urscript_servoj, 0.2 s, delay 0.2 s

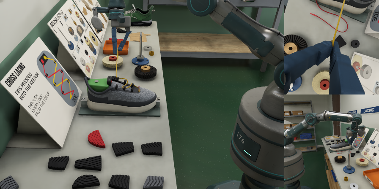R joints 47 55 44 20 93 58, 559 -446 993, 12 38 -92, 96 -28 0, 0. Torso joints 118. Base. Camera 849 650 1502, -29 -79 -54, -94 34 2
servoj([0.8248, 0.9643, 0.7618, 0.3515, 1.6238, 1.0110])
rq_move(255)
set_torso([0.118])
set_base([0.000, 0.000, 0.0000])

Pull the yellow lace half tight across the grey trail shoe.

servoj([0.8381, 0.9936, 0.7008, 0.3645, 1.6689, 1.0115])
